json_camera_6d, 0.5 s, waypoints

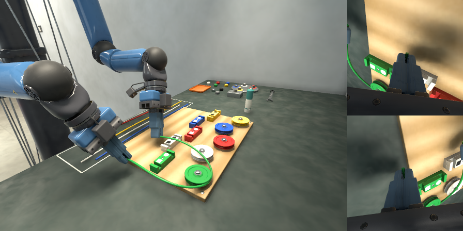R -123 100 441, 46 73 51, 52 -69 51, 4. L -50 54 533, 3 100 -5, 54 2 84, 4. Camera 319, -4 -91 -42
{"right": {"position": [-0.123, 0.100, 0.441], "rotation": [-0.725, -0.030, 0.688, 0.515, -0.686, 0.514], "gripper": 0.004}, "left": {"position": [-0.050, 0.054, 0.533], "rotation": [-0.840, 0.051, 0.540, 0.542, 0.022, 0.840], "gripper": 0.004}}

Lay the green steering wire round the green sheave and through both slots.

{"right": {"position": [-0.118, 0.087, 0.468], "rotation": [-0.802, -0.172, 0.572, 0.514, -0.688, 0.513], "gripper": 0.000}, "left": {"position": [-0.077, 0.061, 0.522], "rotation": [-0.828, -0.149, 0.541, 0.543, 0.026, 0.839], "gripper": 0.000}}
